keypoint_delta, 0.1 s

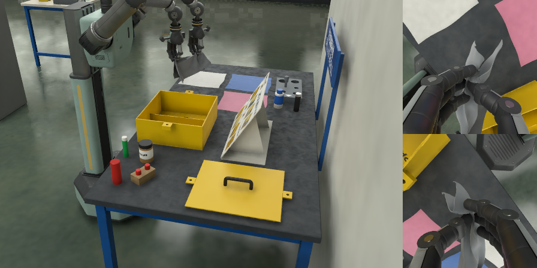R -130 660 1998, 0 100 -1, -65 0 76, 0, tips 0 -5 144, 23 1 145, 0 12 148, -23 16 146. L -17 656 2095, 0 100 0, 64 0 -77, 0, tips 0 5 145, 23 0 145, 0 -12 149, -23 -6 145. Base. Camera 912, 0 49 87, 100 -1 0

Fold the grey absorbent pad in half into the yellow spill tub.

R490492504501499495498499504t500507497i500500500m500492497r500500500 L498493499499499500501499502t500492496i500501500m500510497r500501500 B500500500
